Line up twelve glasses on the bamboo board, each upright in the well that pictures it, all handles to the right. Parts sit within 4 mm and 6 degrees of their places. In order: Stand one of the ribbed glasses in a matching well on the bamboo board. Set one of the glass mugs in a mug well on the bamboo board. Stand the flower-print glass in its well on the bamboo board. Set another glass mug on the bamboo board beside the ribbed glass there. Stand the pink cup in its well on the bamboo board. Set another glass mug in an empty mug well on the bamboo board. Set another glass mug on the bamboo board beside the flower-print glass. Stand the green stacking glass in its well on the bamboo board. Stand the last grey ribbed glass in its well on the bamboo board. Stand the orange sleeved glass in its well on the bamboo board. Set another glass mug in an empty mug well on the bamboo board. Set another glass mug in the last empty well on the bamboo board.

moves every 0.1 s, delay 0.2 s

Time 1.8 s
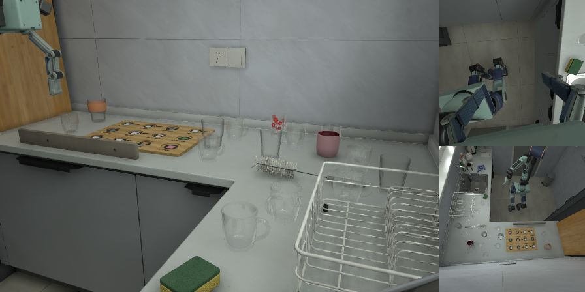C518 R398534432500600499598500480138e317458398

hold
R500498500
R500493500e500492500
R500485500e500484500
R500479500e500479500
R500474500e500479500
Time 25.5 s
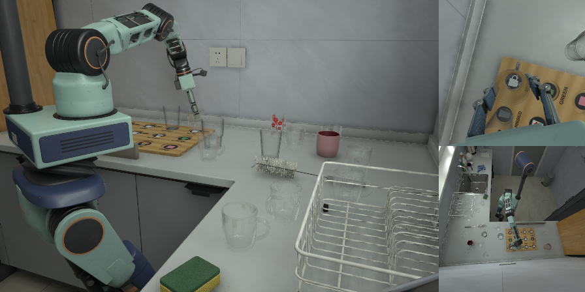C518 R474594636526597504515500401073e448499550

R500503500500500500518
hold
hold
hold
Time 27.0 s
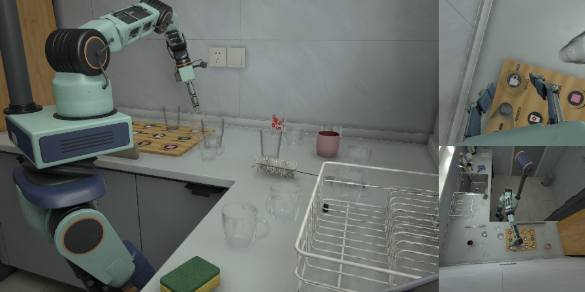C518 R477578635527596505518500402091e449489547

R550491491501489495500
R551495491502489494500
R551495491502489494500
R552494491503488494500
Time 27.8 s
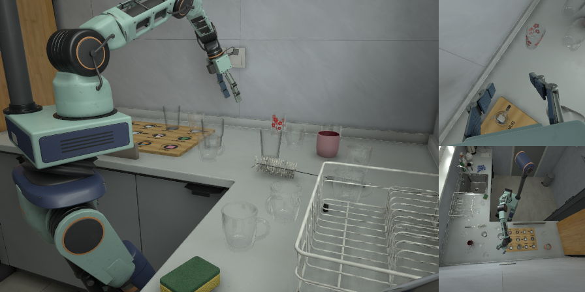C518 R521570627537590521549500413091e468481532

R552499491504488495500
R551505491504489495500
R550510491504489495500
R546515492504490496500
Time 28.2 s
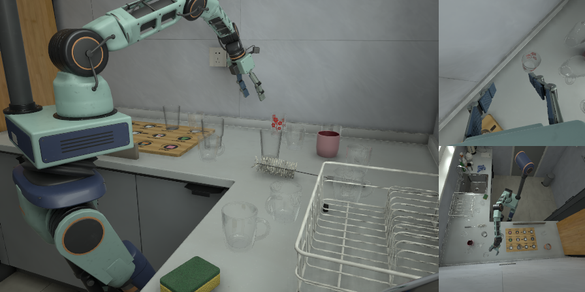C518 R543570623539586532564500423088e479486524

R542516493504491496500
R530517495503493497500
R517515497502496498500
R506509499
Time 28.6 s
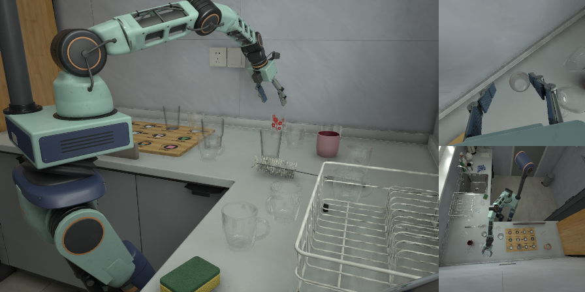C518 R559576620538583541573500432088e488497519

hold
hold
hold
hold
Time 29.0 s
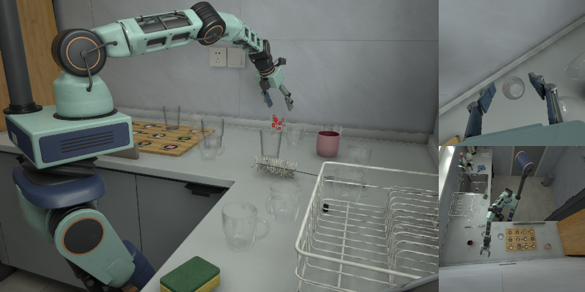C518 R562579619538582543575500433088e488499518

hold
R500500501
hold
R499500500
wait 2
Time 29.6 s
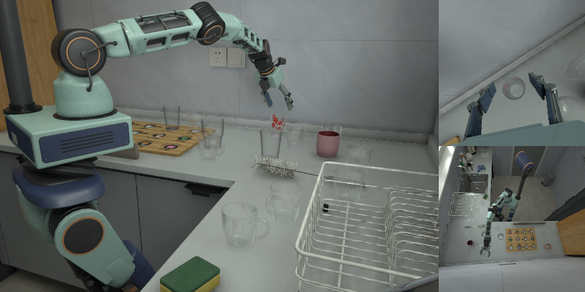C518 R562579620538582543575500433088e488499519

R499509500
R497519500
R497528500
R499529500
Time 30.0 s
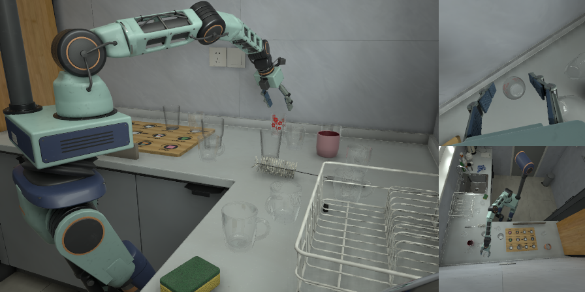C518 R561583619538582543575500433088e489501519

R500525500
R500516500500500500460e497507504
R500508500500500500460e497502502
R500502500500500500460
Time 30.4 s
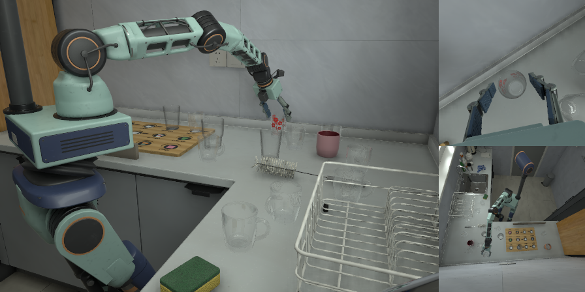C518 R561593619538582543575500433088e488506520

R500501500500500500469
hold
hold
hold
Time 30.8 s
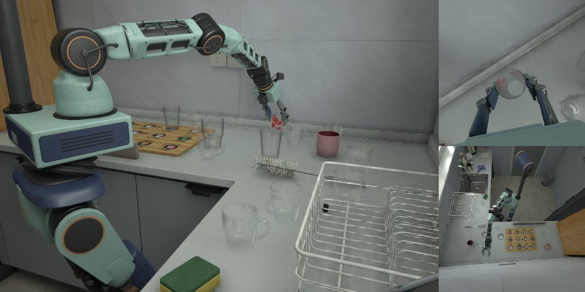C518 R561594619538582543575500433062e488507521

R500500500
hold
hold
R500488500
R497476500
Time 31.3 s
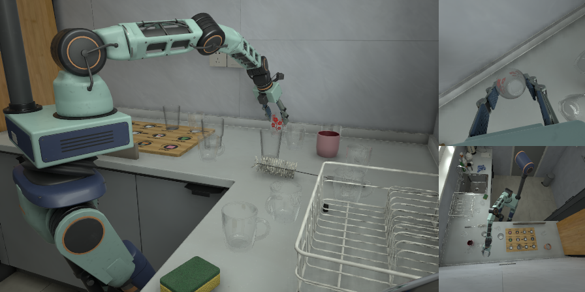C518 R561594619538582543575500434062e488507521

R484467500
R468468500
R456473500
R450478500
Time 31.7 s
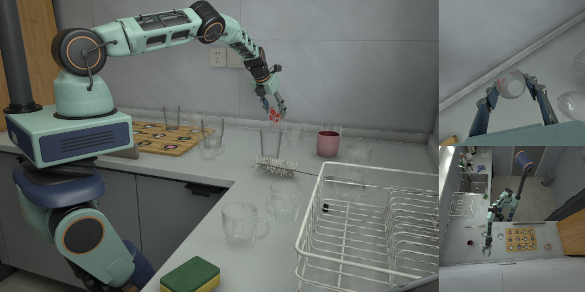C518 R552581620539582543575500433062e487493518

R447482499e474455503
R447483499e470458505
R447483499e469463505
R447483500e468466504
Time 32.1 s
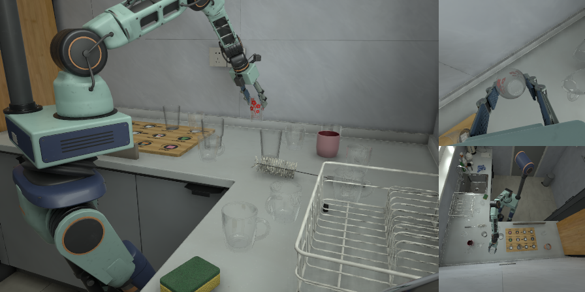C518 R529573619538582543575500433062e476472519

R447486499
R446488500
R446491500
R445492500
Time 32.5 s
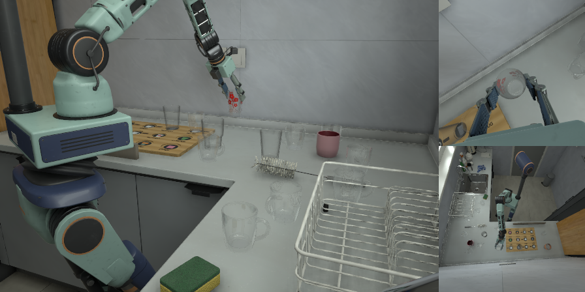C518 R509568619538582543575500433062e462459521

R445493499
R444493499e466484503
R445493499
R445493500
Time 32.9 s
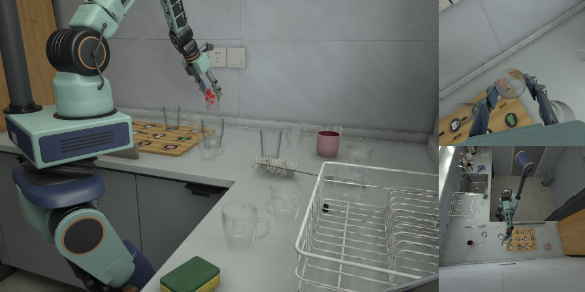C518 R482564619538582543575500433062e447451522

R445493499
R445493499
R445496499
R446500499
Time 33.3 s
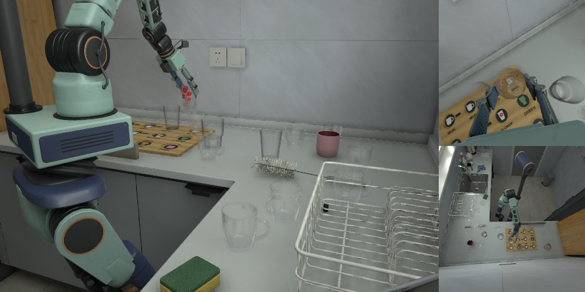C518 R462561619538582543575500433062e436446522

R446507500
R450515500e476507512
R465530500e480514518
R483540500e487519522
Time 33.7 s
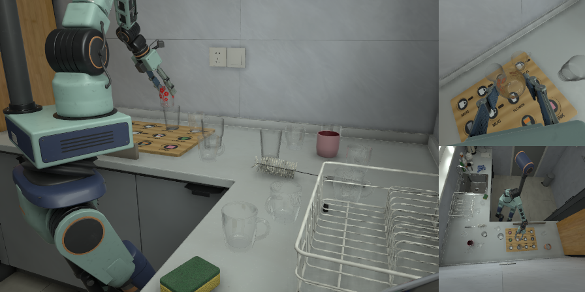C518 R439564619538582543574500433062e426447526

R495537500
R499525499
R499511499
R500503499
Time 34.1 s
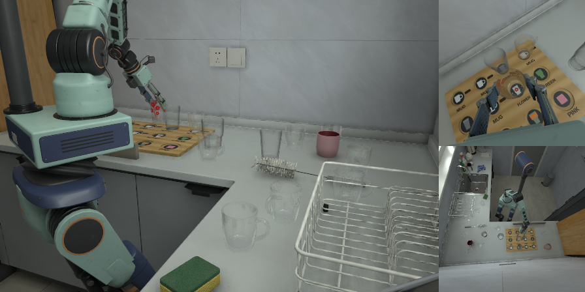C518 R434579619538582543575500433062e422454534

hold
hold
hold
R500508500
R499516500
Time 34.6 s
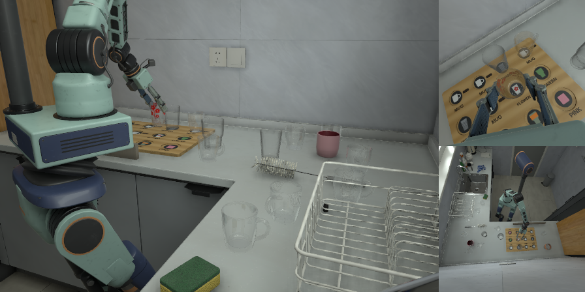C518 R434580619538582543575500433062e422455534

R499522500
R499522500
R500517500
R500512500
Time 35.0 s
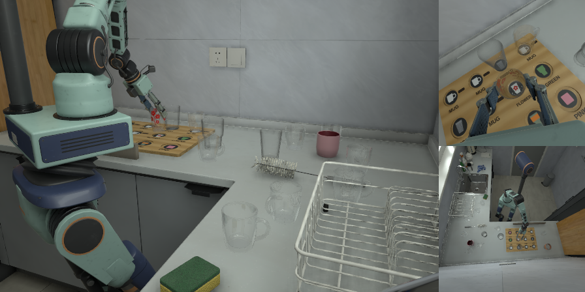C518 R434589619538582543575500433062e420460538

R499506500
R500504500500500500518
hold
hold
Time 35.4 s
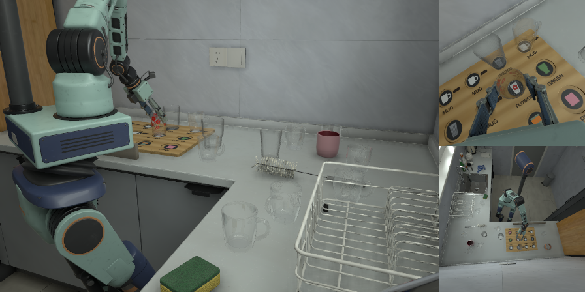C518 R434592619538582543575500433064e420462540

hold
hold
hold
hold
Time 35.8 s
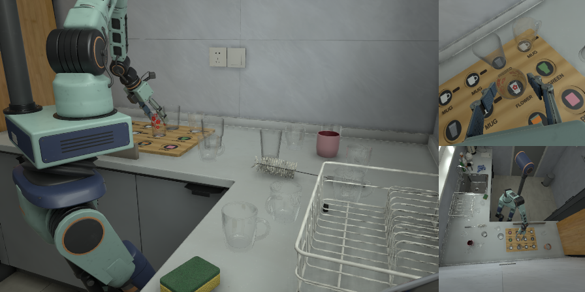C518 R434592619538582543575500433080e420462540

hold
R499489500
R500475500
R502461499
R507455498500501500500
R522461494500505500500
